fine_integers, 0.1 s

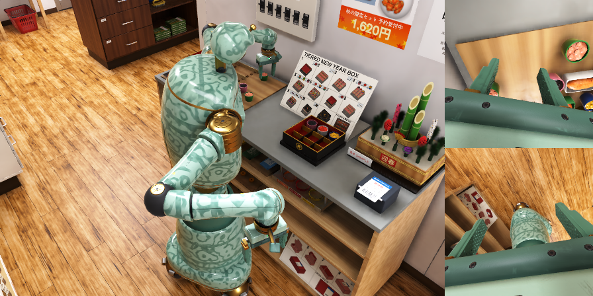R 165 -548 159, 1 0 -100, -94 -34 -1, 110. L 357 564 118, -1 -1 -100, -96 -29 1, 62. Base. Camera 26 -1187 1112, 3 76 -65, 100 -7 -4
16457,-54758,15863,-25630,18029,-132,11000,35729,56412,11797,25083,-18666,46,6181,0,0,0

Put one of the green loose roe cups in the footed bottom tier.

16469,-54755,15863,-25637,18032,-131,11000,35180,61700,11714,24142,-20006,72,6481,8,-19,-3
